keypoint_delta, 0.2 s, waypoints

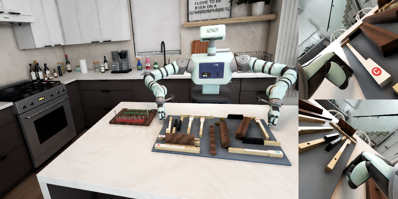R 53 529 1101, 13 98 -15, -28 -11 -95, 0, tips 17 37 67, 15 35 103, 5 37 63. L 621 527 937, -20 98 -6, 27 11 96, 0, tips 17 -37 68, 14 -40 105, 5 -36 63. Base. Camera 1450, -3 33 95, 100 8 0

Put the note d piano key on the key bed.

R517499531505499500505499500t500500500i502493497m500500500 L502500535496499503496499503t500500500i502510496m500500500 B500500500
